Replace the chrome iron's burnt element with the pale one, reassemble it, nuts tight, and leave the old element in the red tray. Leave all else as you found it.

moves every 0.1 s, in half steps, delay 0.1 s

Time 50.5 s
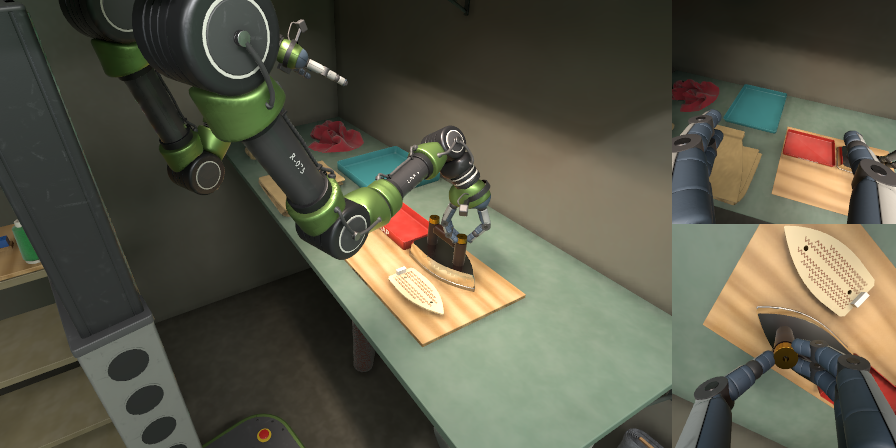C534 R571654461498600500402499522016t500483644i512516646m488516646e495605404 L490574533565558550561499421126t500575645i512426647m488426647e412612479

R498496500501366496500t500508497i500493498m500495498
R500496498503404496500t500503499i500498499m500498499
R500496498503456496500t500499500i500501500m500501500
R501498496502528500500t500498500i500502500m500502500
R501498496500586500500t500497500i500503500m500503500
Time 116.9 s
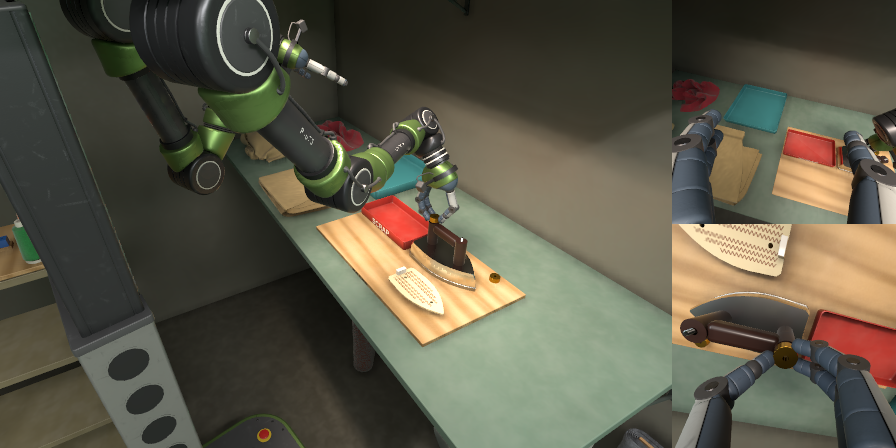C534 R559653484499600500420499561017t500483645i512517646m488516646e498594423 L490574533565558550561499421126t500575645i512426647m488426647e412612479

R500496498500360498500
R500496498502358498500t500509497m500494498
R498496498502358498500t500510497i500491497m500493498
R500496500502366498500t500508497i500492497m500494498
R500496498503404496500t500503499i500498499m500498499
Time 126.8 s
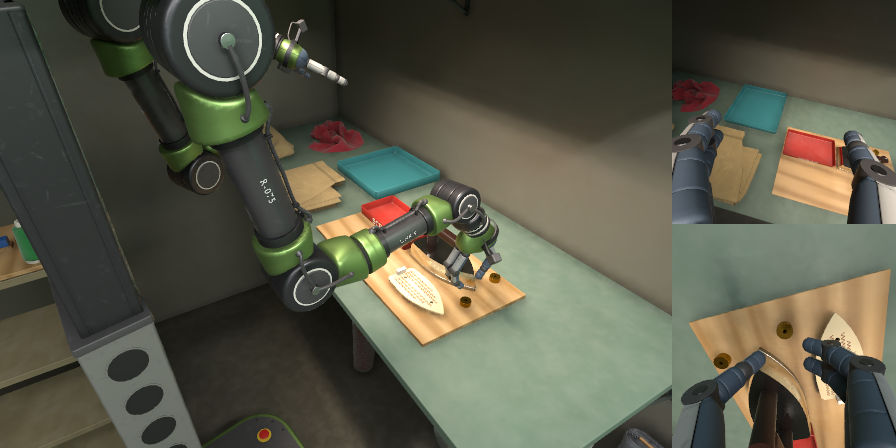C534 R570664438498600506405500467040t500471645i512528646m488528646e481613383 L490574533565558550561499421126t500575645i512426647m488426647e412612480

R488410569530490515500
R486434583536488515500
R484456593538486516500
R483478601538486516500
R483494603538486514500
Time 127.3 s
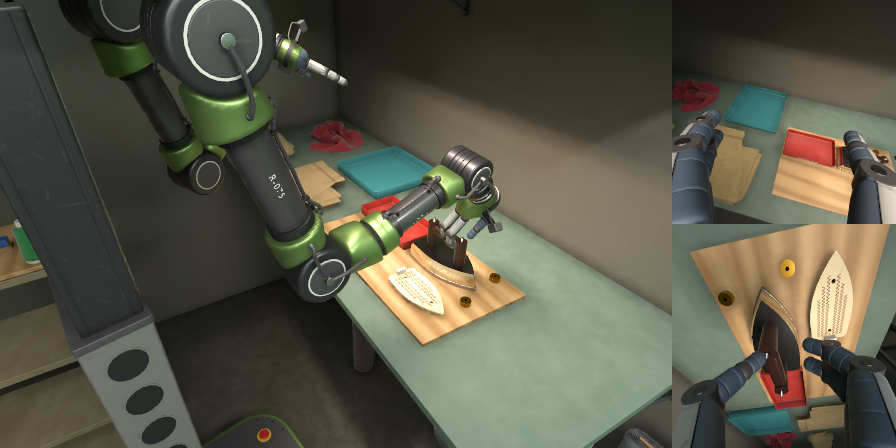C534 R567648455486595528409498460040t500471645i512528646m488528646e486612387 L490574533565558550561499421126t500575645i512426647m488426647e412612480

R485502589532490513500
R488504567525492508500
R492502539
R495500518508498501500
hold
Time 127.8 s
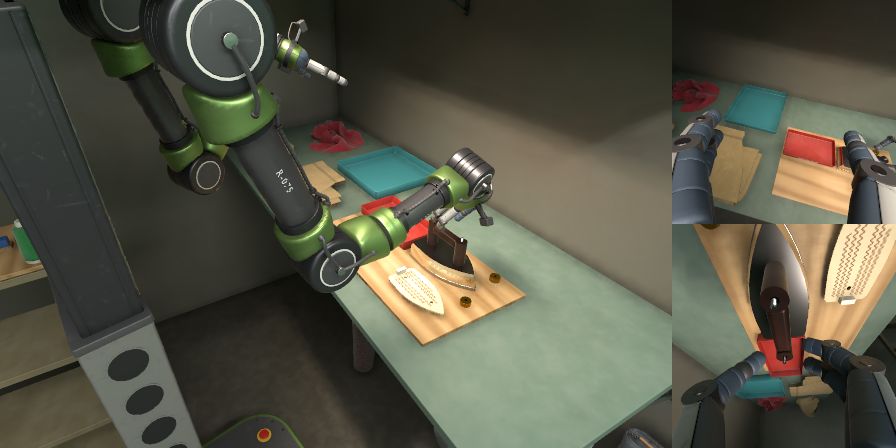C534 R565648471477587544412500453040t500471645i512528646m488528646e490610390 L490574533565558550561499421126t500575645i512426647m488426647e412612480

hold
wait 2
L498500498
Re504504503 L498506498e502506500
Re506512503 L498512498e502514502
R498496500e505522505 L498522498e502524502
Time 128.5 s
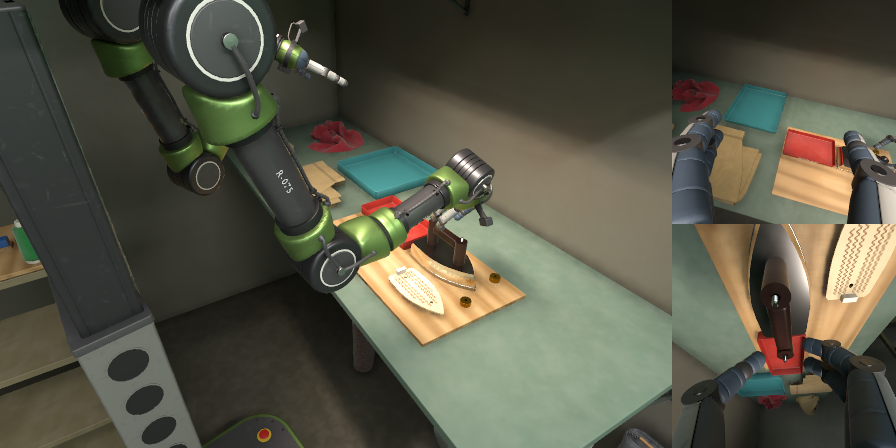C534 R565648471477587545412500453040t500471645i512528646m488528646e490610390 L490575533565558550561499421126t500575645i512426647m488426647e412613479

Re507528505 L498528500e502530502
Re509534505 L498536500e502538502
Re509540505 L498542500e502544502
R498498498e511544508 L498546498e502548502
Re513546508 L498548498e502550502
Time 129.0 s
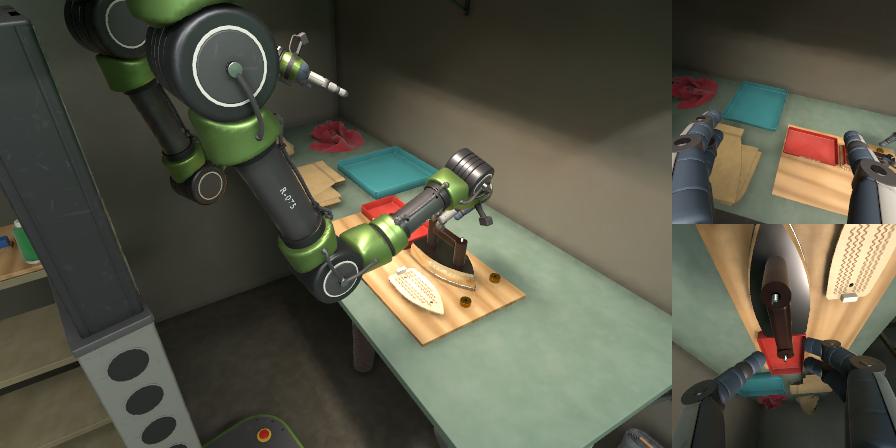C534 R565648471477587545412501453040t500471645i512528646m488528646e491617391 L490582533565558550561499421126t500575645i512426647m488426647e412619479

Re513546508 L498550498e502552502
Re515546510 L498550498e502552502
Re515544510 L498548498e502550502
Re515540510 L498542498e502546502
Re513534508 L498538498e502540502
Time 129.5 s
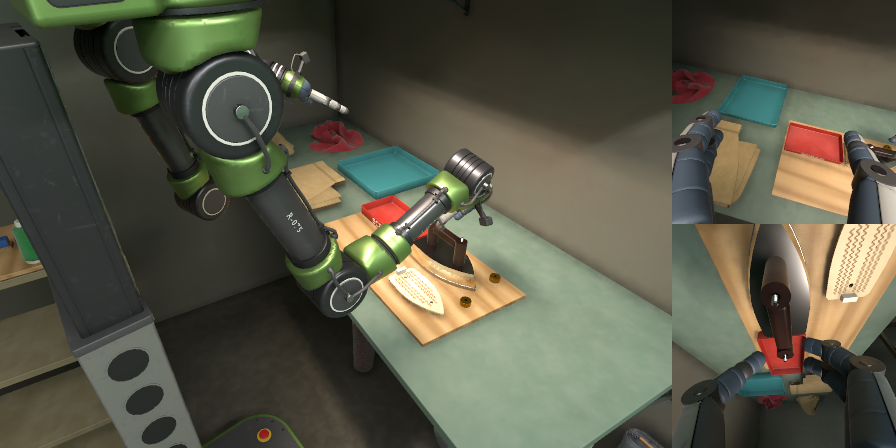C534 R565648471477587545411501454040t500471645i512528646m488528646e493627392 L490593533565558550561499421126t500575645i512426647m488426647e412630479

R498500498e511528508 L498532498e502532502
Re509520505 L496524497e502526500
L496516497e502516500
hold
hold
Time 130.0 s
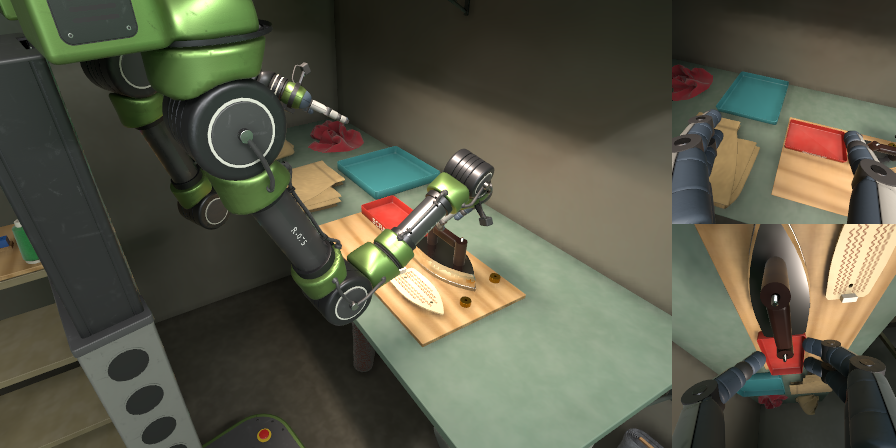C534 R565648471477587545412501453040t500471645i512528646m488528646e495633394 L490599533565558550561499421126t500575645i512426647m488426647e412637480

hold
R498518500
R498538502500498502500
R498552502
R498552500500498500500
R498544498
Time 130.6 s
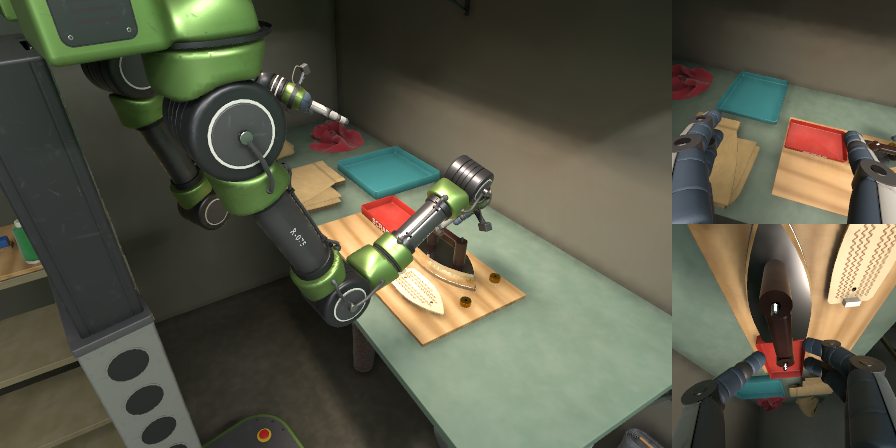C534 R565653472476586544412500453040t500471645i512528646m488528646e495633393 L490599533565558550561499421126t500575645i512426647m488426647e412637479

R498532498t500503500i500496500m500497500
R498518498t500511500i500488500m500489500
R498508500
Rt500510500i500490500m500489500
Rt500505498i500497499m500498499
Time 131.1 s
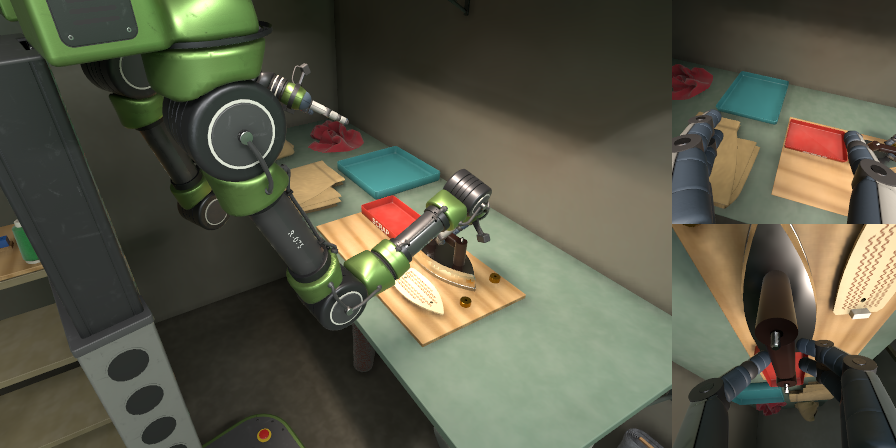C534 R565660472476586544412500452025t500479645i512520647m488521646e493634392 L490599533565558550561499421126t500575645i512426647m488426647e412637479

Rt500516493i500489495m500490496
Rt500526486i500480491m500482492
Rt500527485i500479490m500480491
R498498498t500528486i500476490m500478491
R498498498500500500500
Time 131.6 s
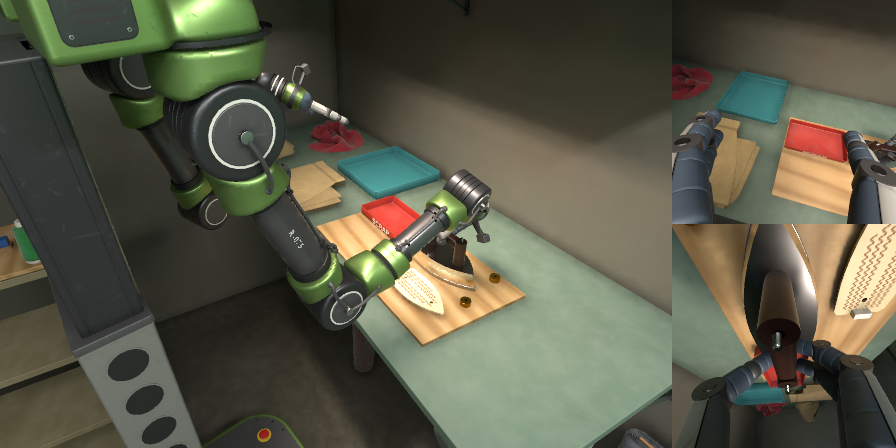C534 R565660472476587544412500452020t500482644i512518646m488518646e493634392 L490599533565558550561499421126t500575645i512426647m488426647e412637479

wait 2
R498492498
R498488498
R498484498
R498482498
R498484498
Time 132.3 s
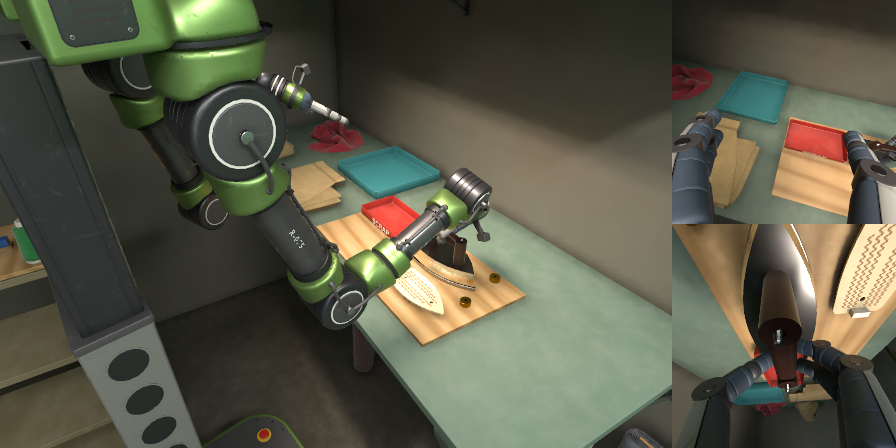C534 R565659472476587544412500452020t500482644i512518646m488519646e493634392 L490599533565558550561499421126t500575645i512426647m488426647e412637479

hold
R498490498
hold
hold
R498496498
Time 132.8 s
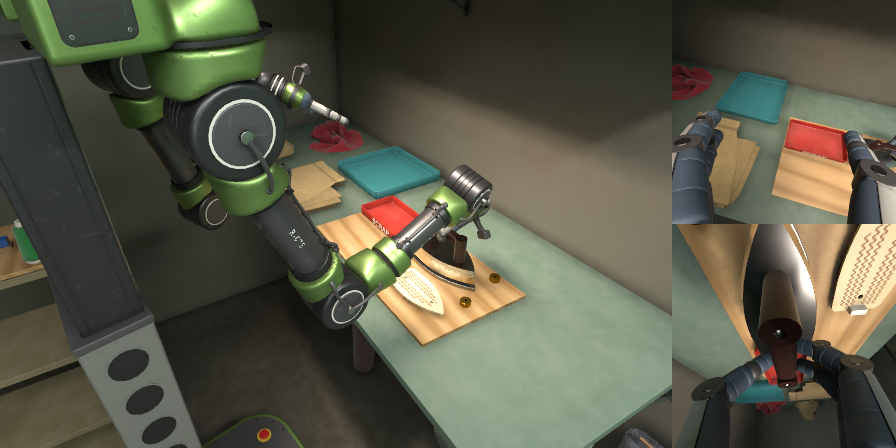C534 R565657472476587544412500452020t500482644i512519646m488519646e494634393 L490599533565558550561499421126t500575645i512426647m488426647e412637479

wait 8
R498482498
R498468498
R498458498
R498454498
R498452498
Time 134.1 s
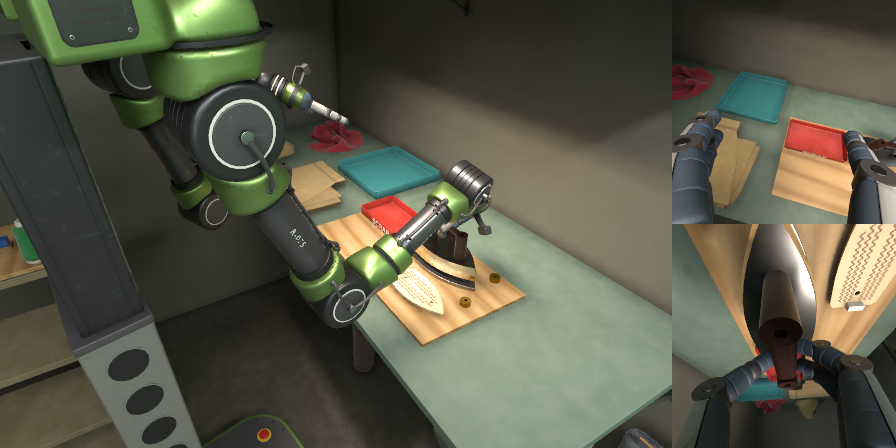C534 R565654472476587544412500452020t500482644i512519646m488519646e494633393 L490599533565558550561499421126t500575645i512426647m488426647e412637479

R498452498
R498452498
R498452498
R498452498
R498450498
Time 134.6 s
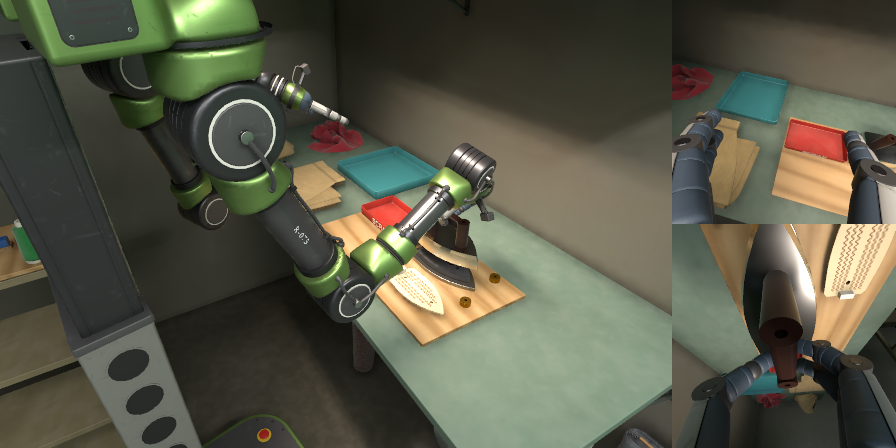C534 R565645472476587544412500452020t500482644i512519646m488519646e497632395 L490599533565558550561499421126t500575645i512426647m488426647e412637479

R498440500
R502434500t500526487i500475489m500477490
R519434509500502500500
R541444520500506502500 L498498500
R571462537500508502500
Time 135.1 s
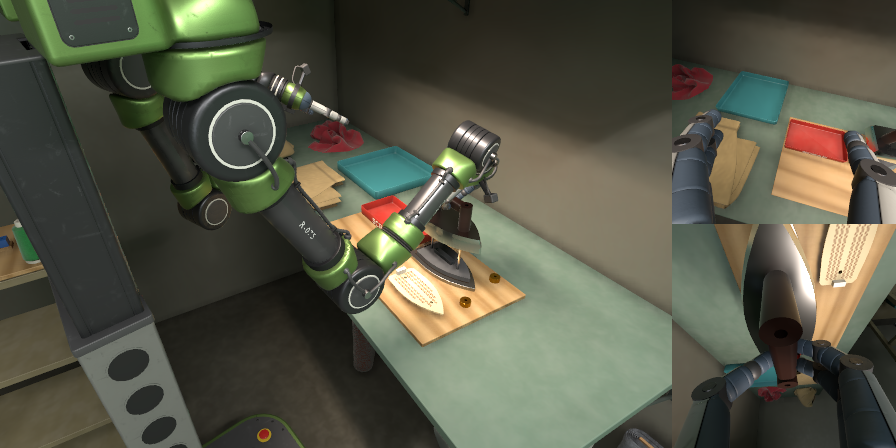C534 R566633472476587544412500453020t500482644i512519646m488519646e502629398 L490599533565558550561499421126t500575645i512426647m488426647e412637479

R594478550500512502500
R609496557500514502500
R611510557500514500500
R605532554500514500500
R596554549500514500500
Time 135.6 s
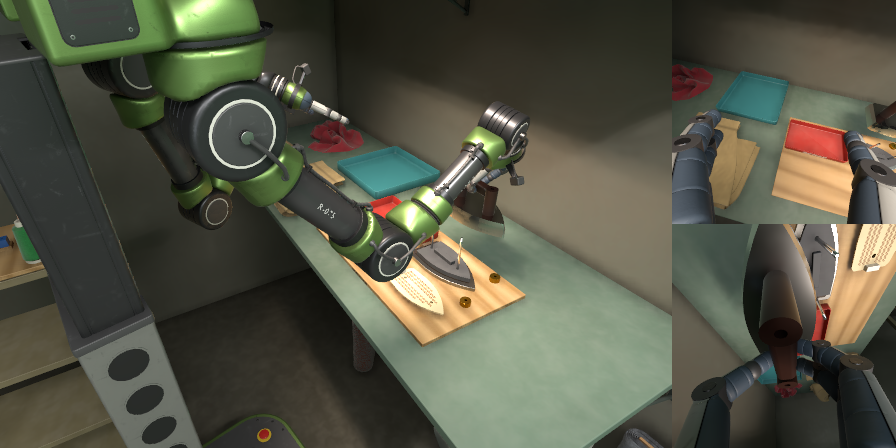C534 R585630483478586545409497460020t500482644i512519646m488519646e516618407 L490599533565558550561499421126t500575645i512426647m488426647e412637480

R577580540500512500500
R560600529500510498500
R540612518
R523616509500506498500
R510604503
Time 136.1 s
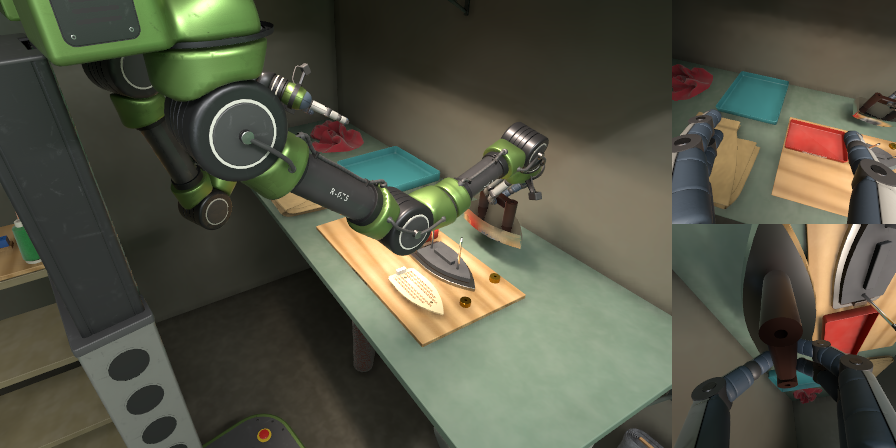C534 R601647491480586546406497466020t500482644i512518646m488519646e524609412 L490599533565558550561499421126t500575645i512426647m488426647e412637479

R502586500
R498562498
R496540497t500520492i500481492m500482493
R496520497t500507498i500493498m500494498
Rt500499500i500501500m500501500
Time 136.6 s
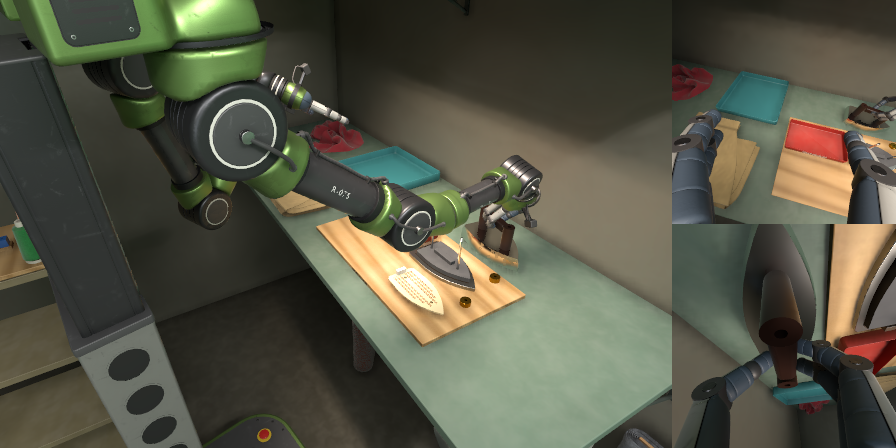C534 R603664492481586547405497468020t500482644i512519646m488519646e524608413 L490599533565558550561499421126t500575645i512426647m488426647e412637479

Rt500498500i500502500m500502500
Rt500497500i500503500m500503500
Rt500497500i500504500m500504500
Rt500493500i500507500m500506500
hold
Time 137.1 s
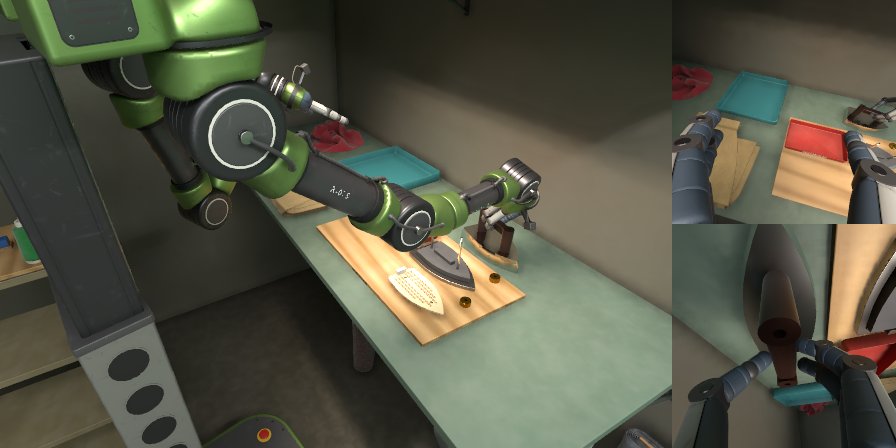C534 R603665492482586547405497468027t500478644i512522646m488522646e524608413 L490599533565558550561499421126t500575645i512426647m488426647e412637479

Rt500495501m500504500
hold
hold
hold
R496476497t500505500i500495500m500496500
R493454495498498498500
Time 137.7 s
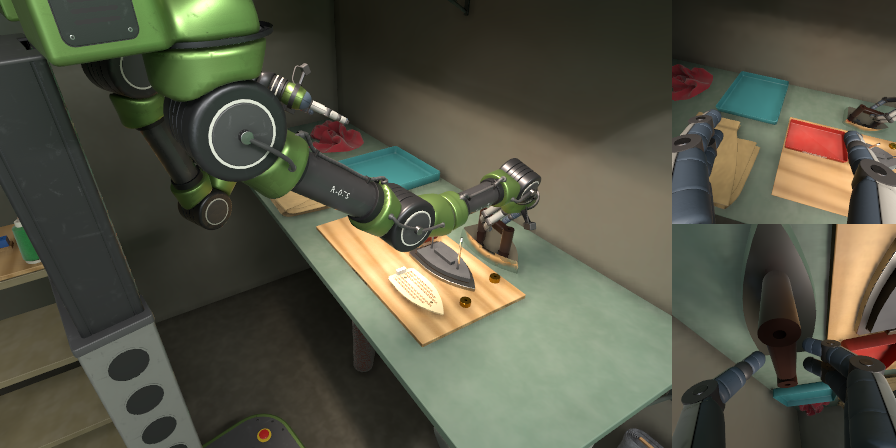C534 R603665492482586547405497468040t500471645i512528646m488528646e524608413 L490599533565558550561499421126t500575645i512426647m488426647e412637479

R473438488487496492500
R447436476476492486500t500507498i500495499m500495499
R420444464466490483500t500501500i500499500m500499500
R404458453462490482500
R392470450462488482500t500497501m500501501
